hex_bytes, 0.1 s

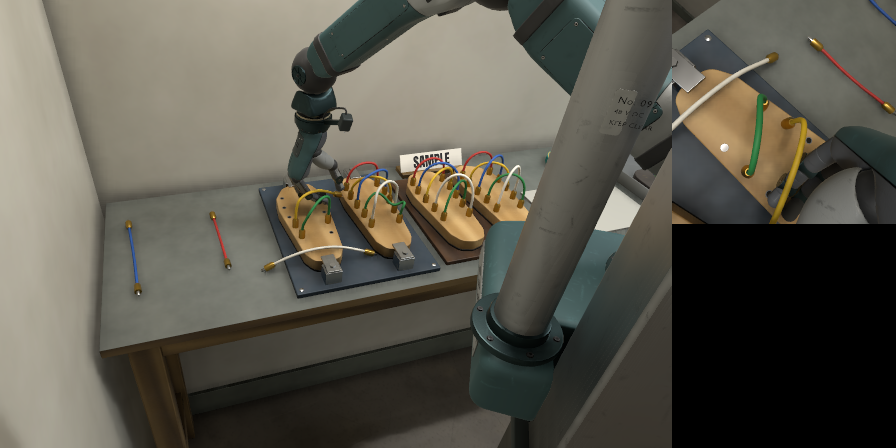R 20 541 799, 58 80 17, -77 60 -22, 22, tips 15 28 125, 21 66 126, 4 65 125. Base. Camera 612, 4 61 79, 100 -6 0

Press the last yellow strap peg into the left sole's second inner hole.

800800800800800800C8F7FF8268028077EA8018007EC7FF800800800
